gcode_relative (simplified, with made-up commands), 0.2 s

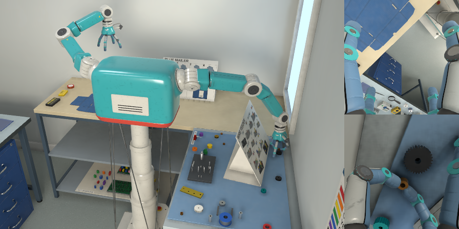R 178 -785 9, -7 -11 -99, 38 92 -13, 9, tips 0 -11 110, 89 0 115, 0 11 111, -91 0 113. L 416 308 486, 0 0 -100, 0 -100 0, 126, tips 0 73 123, 73 0 123, 0 -73 123, -73 0 123. Base. Camera -1553 -523 1175, 85 18 -49, 21 -98 0

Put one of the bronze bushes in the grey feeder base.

T1 G91 G1 X-0.1 Y0.6 Z10.5 A0.0 B0.0 C0.0 S0.0
T1 M100 (index) -1.4 0.0 0.9
T1 M100 (middle) 0.0 -1.0 -0.7
T1 M100 (ring) 3.0 0.0 2.0
